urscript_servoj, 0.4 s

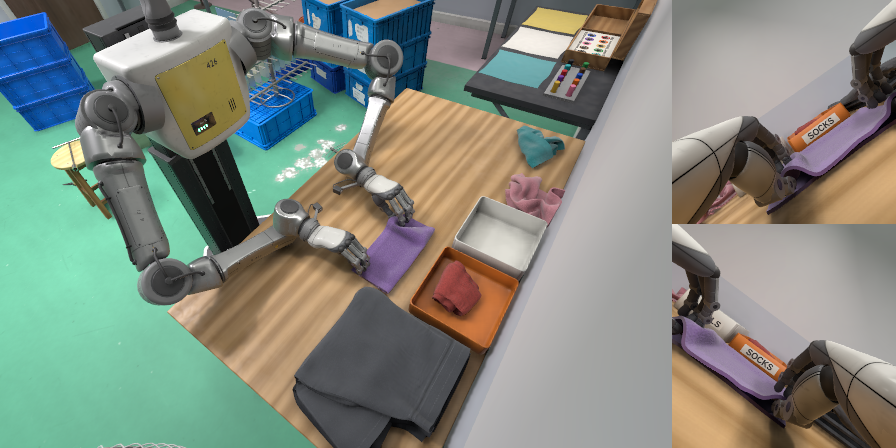R joints 42 34 -82 104 -35 -78 103, 638 -50 826, 66 3 -75, 75 3 66, 11, tips 16 37 134, 25 65 136, 6 65 135, -11 65 131. L joints 61 51 -108 106 -36 -70 129, 652 134 828, 66 -12 -74, -73 12 -67, 12, tips 16 -37 134, 25 -65 135, 7 -65 135, -11 -65 132. Torso joints 693. Base. Camera 917 -448 1601, -41 47 -78, 80 59 -7
servoj([0.7397, 0.5977, -1.4357, 1.8087, -0.6090, -1.3528, 1.7900]) # right
rq_move(227) # right
set_thumb([0.016, 0.037, 0.134]) # right
set_index([0.025, 0.065, 0.136]) # right
set_middle([0.006, 0.065, 0.135]) # right
set_ring([-0.011, 0.065, 0.131]) # right
servoj([1.0619, 0.8865, -1.8807, 1.8498, -0.6311, -1.2242, 2.2570]) # left
rq_move(226) # left
set_thumb([0.016, -0.037, 0.134]) # left
set_index([0.025, -0.065, 0.135]) # left
set_middle([0.007, -0.065, 0.135]) # left
set_ring([-0.011, -0.065, 0.132]) # left
set_torso([0.693])
set_base([0.000, 0.000, 0.0000])

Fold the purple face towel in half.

servoj([0.7463, 0.5986, -1.4243, 1.8317, -0.5574, -1.3629, 1.7579]) # right
rq_move(214) # right
set_thumb([0.015, 0.033, 0.135]) # right
set_index([0.025, 0.066, 0.136]) # right
set_ring([-0.011, 0.066, 0.131]) # right
servoj([1.0821, 0.8978, -1.8835, 1.8752, -0.5798, -1.2052, 2.2331]) # left
rq_move(242) # left
set_thumb([0.016, -0.041, 0.133]) # left
set_index([0.024, -0.063, 0.134]) # left
set_middle([0.007, -0.064, 0.134]) # left
set_ring([-0.011, -0.062, 0.132]) # left
set_base([0.000, 0.000, 0.0001])
